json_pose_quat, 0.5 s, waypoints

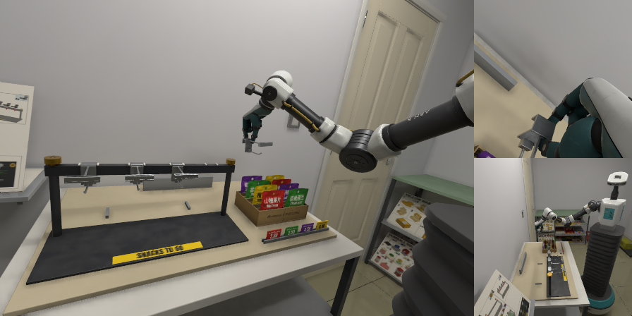R 481 -556 1113, -6 -2 -100, 71 -70 -3, 8, tips 15 31 124, 15 62 125, 7 45 63, -10 43 56, -22 42 51. Base. Camera 378 242 1230, 17 -96 -24, -97 -21 14
{"arm": {"position": [0.481, -0.556, 1.113], "rotation": [0.003, -0.921, -0.387, 0.030], "gripper": 0.008, "thumb": [0.015, 0.031, 0.124], "index": [0.015, 0.062, 0.125], "middle": [0.007, 0.045, 0.063], "ring": [-0.010, 0.043, 0.056], "little": [-0.022, 0.042, 0.051]}, "base": [0.000, 0.000, 0.000]}

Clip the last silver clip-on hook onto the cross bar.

{"arm": {"position": [0.526, -0.414, 1.125], "rotation": [-0.003, -0.925, -0.378, 0.027], "gripper": 0.000, "thumb": [0.018, 0.061, 0.111], "index": [0.021, 0.032, 0.111], "ring": [-0.011, 0.043, 0.056], "little": [-0.022, 0.041, 0.051]}}
